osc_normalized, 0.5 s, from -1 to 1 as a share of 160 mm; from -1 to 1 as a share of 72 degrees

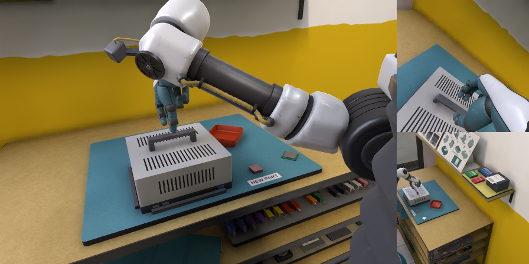R 443 -339 151, 0 0 -100, 59 -81 0, 31, tips 15 23 124, 24 70 125, 6 70 125, -10 40 66, -21 39 60. Base. Camera 233 118 356, 28 -86 -42, -96 -27 -7

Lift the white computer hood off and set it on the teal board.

[0.001, 0.000, -0.139, 0.000, 0.000, 0.000, 0.35, 0.000, 0.000, 0.000, 0.000, 0.000, 0.000, 0.000, 0.000, 0.000, 0.000, 0.000, 0.000, 0.000, 0.000, 0.000, 0.000, 0.000, 0.000]
